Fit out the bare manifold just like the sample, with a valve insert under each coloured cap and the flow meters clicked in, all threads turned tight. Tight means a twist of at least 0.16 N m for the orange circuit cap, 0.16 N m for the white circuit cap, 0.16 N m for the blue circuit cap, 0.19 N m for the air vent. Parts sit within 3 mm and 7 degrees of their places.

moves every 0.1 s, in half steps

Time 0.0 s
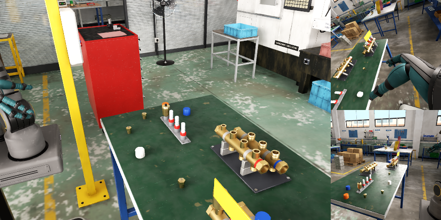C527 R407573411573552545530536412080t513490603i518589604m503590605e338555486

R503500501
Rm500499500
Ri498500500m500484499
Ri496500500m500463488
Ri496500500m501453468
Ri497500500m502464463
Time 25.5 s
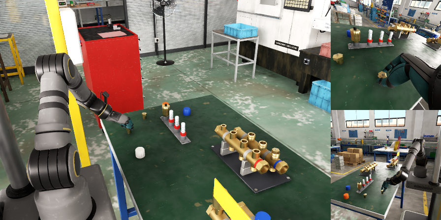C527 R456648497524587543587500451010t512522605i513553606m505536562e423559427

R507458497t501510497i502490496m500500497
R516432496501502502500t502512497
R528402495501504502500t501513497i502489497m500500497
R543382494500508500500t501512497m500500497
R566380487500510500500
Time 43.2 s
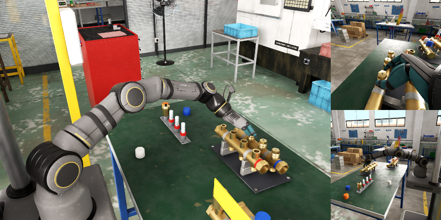C527 R572632454562576520529501404021t513516604i513563605m506537559e470581425

R499490496t500498500m500500503
R492480497
R484468498500498500500m500500501
R465456505498494501500e473448492
R443450514499488503500
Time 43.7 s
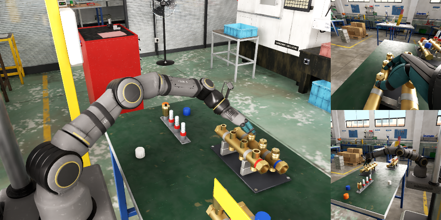C527 R569627454562576520530500405023t513514604i513564605m506537562e468576425

R417450529499480503500
R393456539498472505500
R374466546496468506500
R364480548496464506500
R361494545496464506500
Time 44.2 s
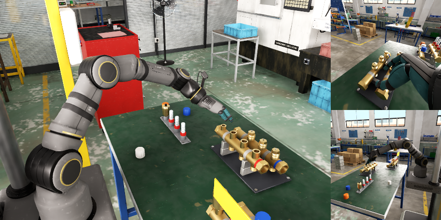C527 R547619462555578530548500412024t513514604i513564605m506537562e452558421

R359510541496462506500
R364530537496464506500
R371550533496464506500
R381566526496468506500
R396574520496472506500
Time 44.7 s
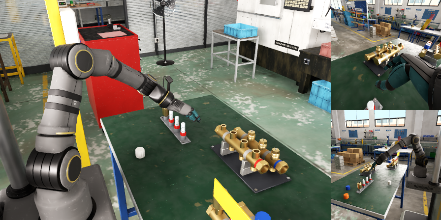C527 R519626471544580541569499428024t513514604i513564605m506537562e439550415

R417570514496478506500
R441554509497484503500
R465534503499490503500
R483516500
hold
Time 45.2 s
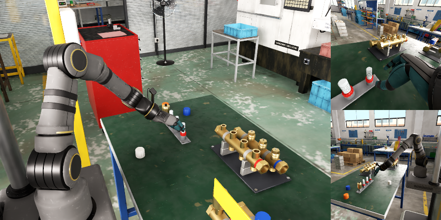C527 R506636473537582544577500436024t513514604i513564605m506537562e436550416

hold
R502500499
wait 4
R505504502
R509508507
R517518515
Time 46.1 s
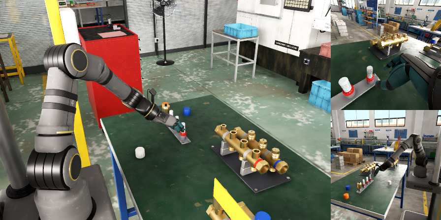C527 R507637473537582544577500436024t513514604i513564605m506537562e436550417

R523528521
R528534526
R528534526
R522530522
R517526517500498500500
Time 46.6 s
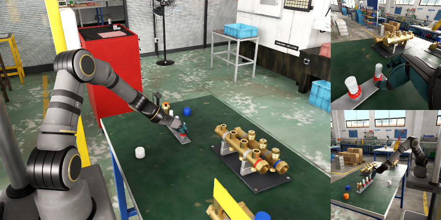C527 R511644478537582544577500436024t513514604i513564605m506537562e438556424

R513518512
R510512509
hold
hold
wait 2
Rt500505500i500495500
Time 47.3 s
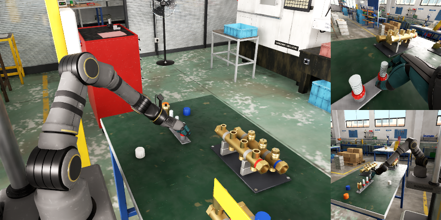C527 R513646480536582544577500437024t513514604i513564605m506537562e440559426

hold
R501500497500502500500i500495500
Rt500504500i500495500
Ri500495500
Rt500503500i500495500
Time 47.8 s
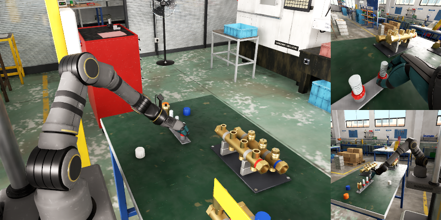C527 R513647480537582544577500436014t513520604i513557605m506537562e440559426

R502498499500502500500t500504500i500495500
Rt500499500i500498500
R500492500t500505499i500494498
R499484498t501512497i502488496m500500497
R501466497t501517495i502485494
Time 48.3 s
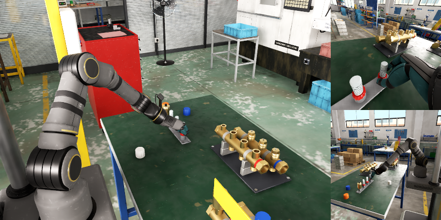C527 R513646481537582543576499435011t513521604i513553605m506537561e440559426

R504450494i502486495
R517436484500504500500t501516495i502486495m500500497
R533428469500510500500
R558424446500518500500m500500497
R580426427500524500500m500500497
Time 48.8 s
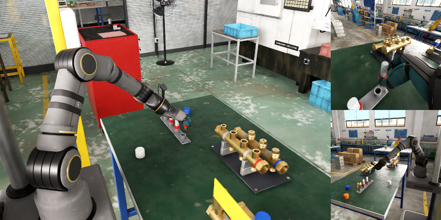C527 R517633476539582542573499432010t513522604i513553605m506537557e440553420

R596430407500528500500
R605436395500530500500
R606440388500532500500m500500498
R606446382500534500500
R603454377500534500500
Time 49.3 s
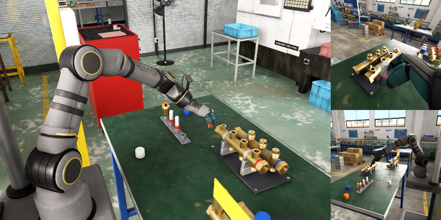C527 R538620456547582532557500418010t513523604i513553605m506537554e447550413

R599460372502534499500
R595468367500534500500
R591474367500534500500
R580486377500530500500
R567498393499526498500
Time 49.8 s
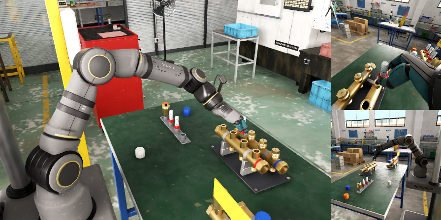C527 R558614429553582520536500407010t513523604i513553605m506537553e455552410

R547506423499518498500
R530510451499512498500
hold
R507504491
hold
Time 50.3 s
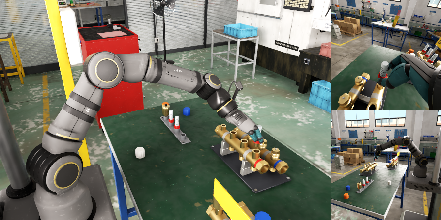C527 R565615418555582515528499404010t513523604i513553605m506537553e460554409

R501500497
hold
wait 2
R500502500
R500506500
R500514500
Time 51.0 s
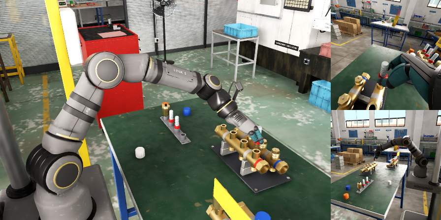C527 R565616418555582515528499404010t513523604i513553605m506537553e460554409

R502520499
R502524499
R502526499
R502522499
R501516497
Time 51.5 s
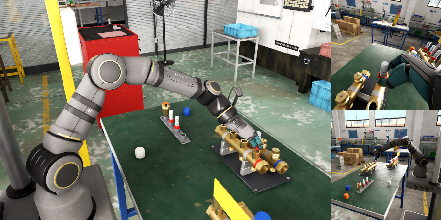C527 R565621418555582515528499404010t513523604i513553605m506537553e461556411

R499508498
hold
Rt502516496m500501499
hold
hold
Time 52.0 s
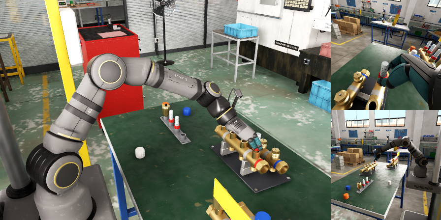C527 R565621418555582515528499404010t513522604i513553605m506538552e461556411

R502504499t503523491i503479491m500500501
R502508499t504528489i505475489
R501514497i501474487
R502518495t505528488
R501522497t507528489i503475488m500500499e508504499
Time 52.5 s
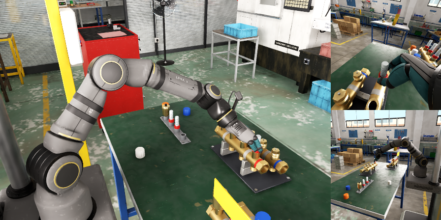C527 R565624418556582516528499404009t513523604i513552605m506538553e461557412

R499520498e508504499
R500522500501500502500
R500522500
R501522502t500528488
hold
hold
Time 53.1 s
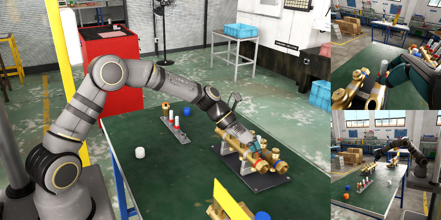C527 R565625418556581516528499404009t517523604i513552604m506538552e462557411

hold
R501514502
R501510502
R501502502
R501496502
R500492500
R500490500
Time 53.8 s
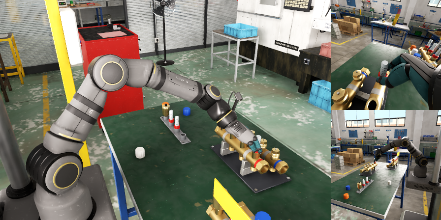C527 R565624418555582515528499404009t516523604i513552605m506538552e462557411

hold
hold
hold
Rt501515496i503486495
Rt501500500i500499500
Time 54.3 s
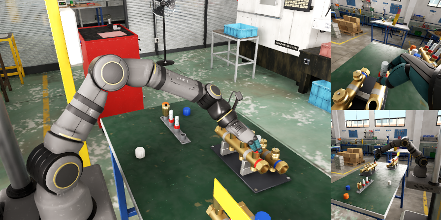C527 R565624418555582515528499404009t515523604i513552605m506538552e462557411

Rt500499500i500501500
Rt501499500i500501500
R500498500500502500500t500498500i500501500
Rt500498500i500502500
Rt499493500i500509500m500499504
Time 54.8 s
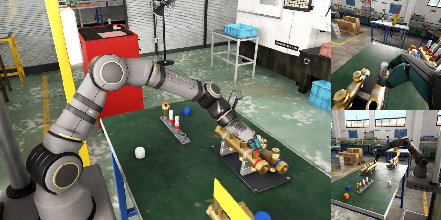C527 R565623418555582515527500404014t515520605i513556605m506538552e462556411

Rt498493500i500509500m500498506
Rt498495500m500499507
Rm499500505
Rm499501504
hold
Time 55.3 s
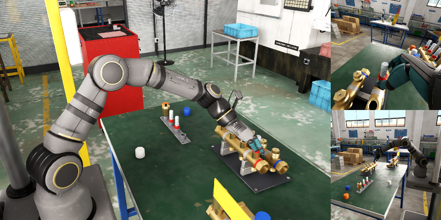C527 R565623418555582515527500404024t513514605i513564605m505536560e462556411

R497494497m500500502
R494486496
R485472495
R480456493
R473434498500498500500
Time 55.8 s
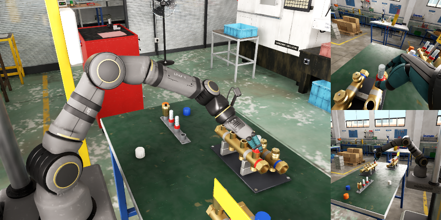C527 R563619418555582515527500404024t513513605i513565605m505536562e460554409

R472416505500496500500
R468400522500492500500
R464392540500488500500
R453400564500482500500
R442420586500478500500
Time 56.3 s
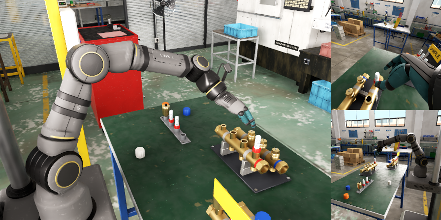C527 R556600424554582519533500406024t513513605i513565605m505536562e451547404

R428444606500472500500
R418464619501468502500
R413482626501466502500
R409494627500464500500
R407510623502464499500
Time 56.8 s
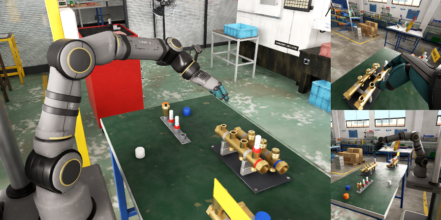C527 R539592448549582530553500415024t513513605i513565605m505536562e443544402

R405526618502466499500
R405548607503468501500
R408568597501470502500
R415592584501472502500
R423610572500474500500
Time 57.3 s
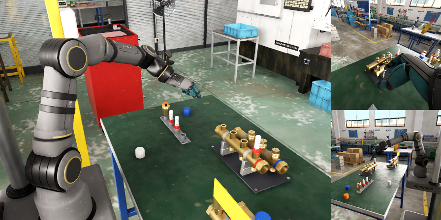C527 R519602471541582541571500430024t513513605i513565605m505536562e439544405

R430626563500478500500
R434632555501480502500
R440630550501482502500
R446618543501482502500
R459592532500486500500
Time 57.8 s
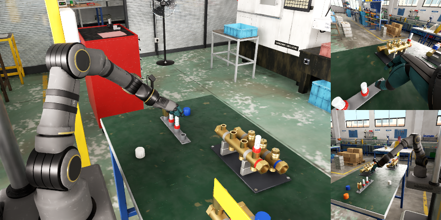C527 R505629483534582546580500440024t513513605i513565605m505536562e438550416

R472564522
R487534510
R495514504503498501500
hold
hold
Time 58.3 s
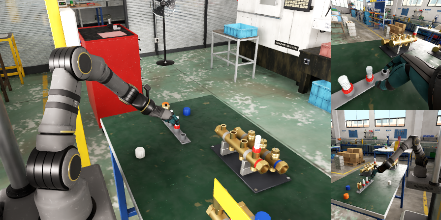C527 R501637486532581548583500444024t513513605i513565605m505536562e437553420

hold
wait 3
R505504502
R507508508
R515520516
R520526522497500499500
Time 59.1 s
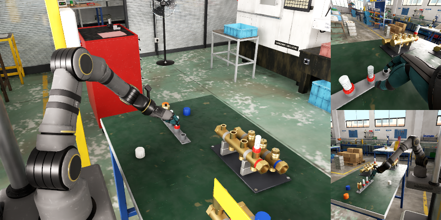C527 R502638487532581548583501444024t513513605i513565605m505536562e437554421

R524532527
R524532527
R520530524
R516524519
R512518513
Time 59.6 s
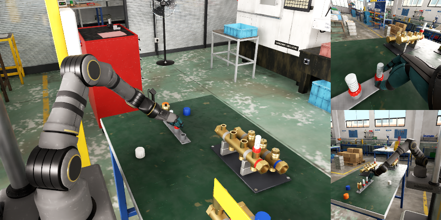C527 R507645493533582547583499444024t513513605i513565605m505536562e440561428

R507512508
hold
R503502501
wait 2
Rt500503500i500497500
Rt500505500i500495500
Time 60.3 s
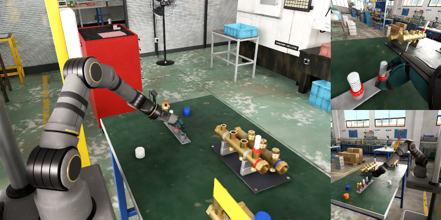C527 R507647494533582547583499444024t513514605i513564605m505536562e441563429

Rt500505500i500495500
Rt500505500i500495500
Rt500504500i500495500
R502498499500502500500t500504500i500495500
Rt499504500i500494500
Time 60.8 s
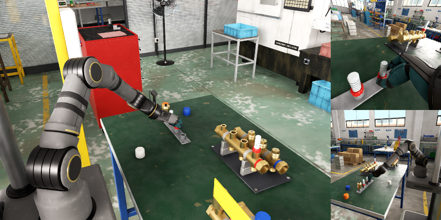C527 R507646494533582547583500444013t513520605i513557606m505536562e441563429

Rt499505500i500494500
R501492497t500501500i500498500
R501484497t501507498i501493498m500500499
R501466497t502513496i502487495m500500497
R505450496t502518495i503484494
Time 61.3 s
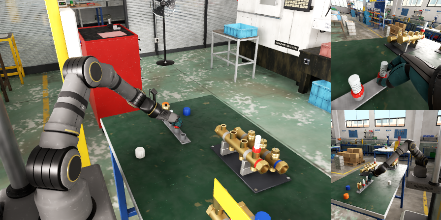C527 R508644494533582547582499443010t513522605i513553605m505537561e441562428

R516436485502504499500t501517495m500500497
R531428470502510499500t501518495i502485495m500500497
R558426446500516500500
R580426425500522500500m500500497
R596432407500528500500
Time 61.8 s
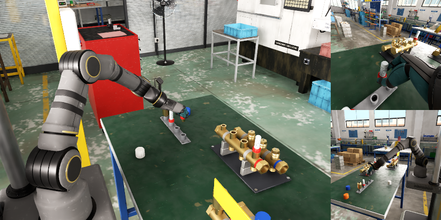C527 R515630487537581545578500437009t513523605i513553605m505537557e442555421

R603436396500530500500
R604442389500532500500i503484494m500500498
R605446380500532500500
R603454375500534500500
R599458372500534500500t502517495m500501498
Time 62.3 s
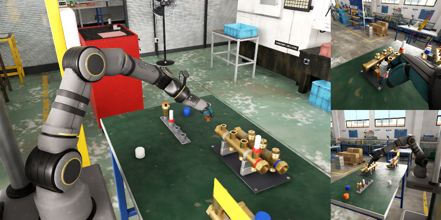C527 R537618464546581536562500421009t513523605i514553605m505537554e448551414

R596466369500534500500
R592474368500532500500
R582486377500530500500
R567498393500526500500
R547506423500518500500
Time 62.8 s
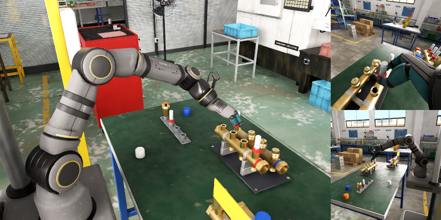C527 R555614438552582525543500409010t513523605i514553605m505538553e455552410

R528508452500512500500
R514506475
R506504489
hold
hold
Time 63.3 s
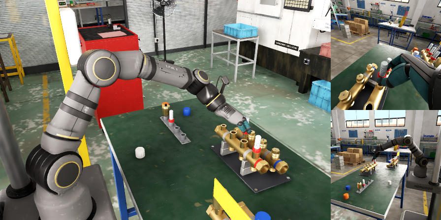C527 R559615432554582522538500407010t513523605i514553605m505538553e457553410

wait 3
R500502500
R500506500499500503500t503517495
R500514500500500504500
R500520500500500506500
R502524499
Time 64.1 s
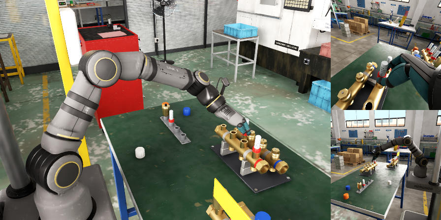C527 R559617432552583522538500407010t514523605i514553605m505538553e458553410

R502524499
R502522499
R499516498
R499510498
hold
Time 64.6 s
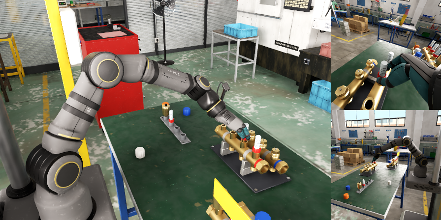C527 R559621432551583522538501407010t514523605i514553605m505538553e459555411

hold
hold
R502504499t502521493i502482493
R502508499t503529488i504474488
R502514499t503530487i504473487
R500518500
